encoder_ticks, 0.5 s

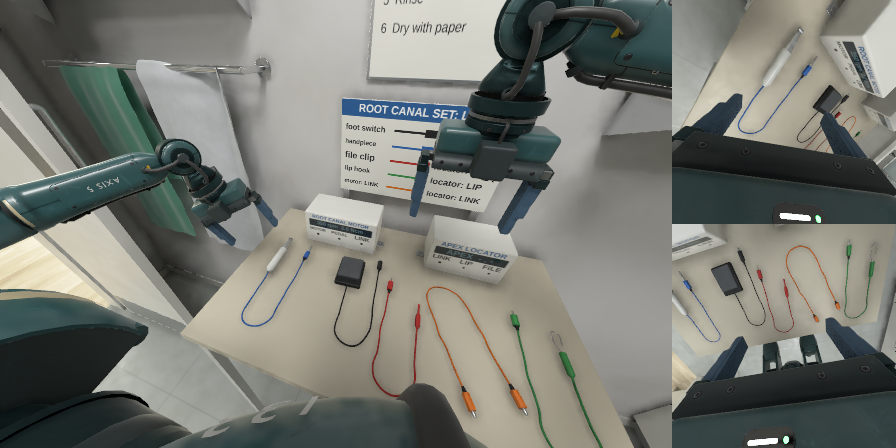R joints 116 23 -90 95 -65 98 -106, 413 -52 1160, 0 0 -100, 0 -100 0, 110. L joints 61 82 -58 109 -80 75 -129, 430 355 1003, 22 -34 -92, 42 -82 40, 110. Torso joints 413. Base. Camera 110 29 1352, 74 26 -63, 33 -94 0
3369,2309,1028,3127,1309,3165,840,110,2745,2985,1392,3285,1143,2900,585,110,413,0,0,2048

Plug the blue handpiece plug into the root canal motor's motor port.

3370,2309,1028,3126,1309,3165,840,110,2943,2839,1102,3265,1024,2833,615,110,413,0,0,2048
